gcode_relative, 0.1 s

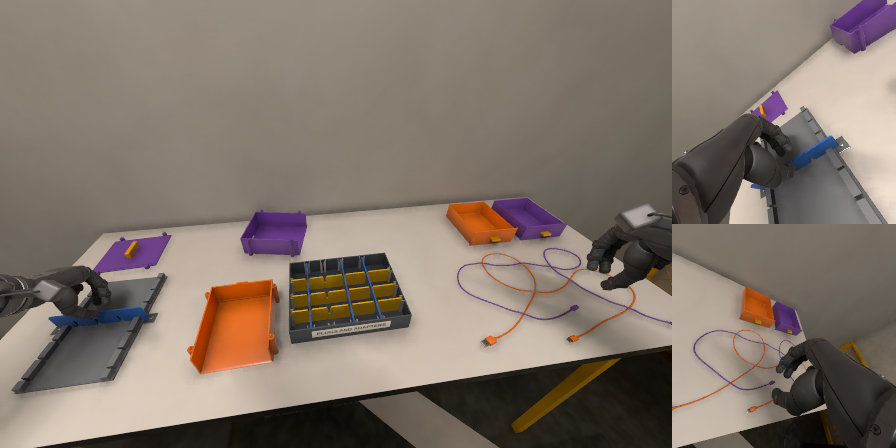R 478 -400 172, 9 -2 -100, 96 -26 9, 22, tips 15 28 124, 24 65 125, 6 65 125, -10 40 66, -22 39 60. L 399 537 61, 10 2 -99, -97 -24 -10, 14, tips 15 -31 124, 24 -60 125, 6 -61 125, -9 -40 66, -21 -39 59. Base. Camera 140 10 497, 80 10 -60, 11 -99 -1

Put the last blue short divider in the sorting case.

T1 G91 G1 X0.0 Y0.0 Z0.0 A0.0 B0.0 C0.0 S22.6
T2 G91 G1 X-0.2 Y0.0 Z-5.4 A0.0 B0.0 C0.0 S6.4
T2 M100 (index) 0.0 2.0 0.2
T2 M100 (middle) -0.1 1.4 0.0
